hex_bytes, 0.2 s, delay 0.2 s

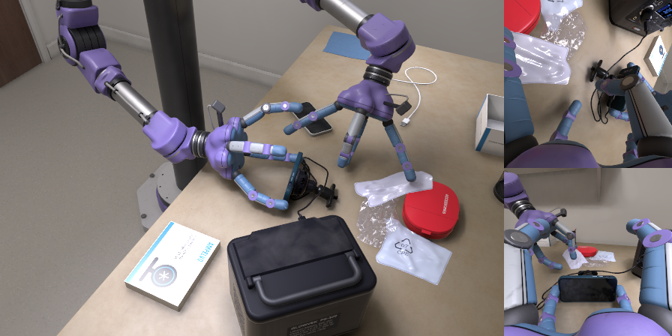R 76 628 677, 95 -9 -29, -15 69 -71, 186, tips 0 -102 179, 101 0 179, 1 104 178, -105 -2 178. L 209 678 718, -34 77 -53, -30 -63 -72, 46, tips 0 33 179, 146 0 158, 0 -33 179, -146 0 158. Camera 736, 0 70 71, 100 0 0

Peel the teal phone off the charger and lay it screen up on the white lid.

73D74C84A7A48AD7F91F38008008008008008007F87F47FF81780C7FF800800800800800800C49800800800800800800800800800800800800
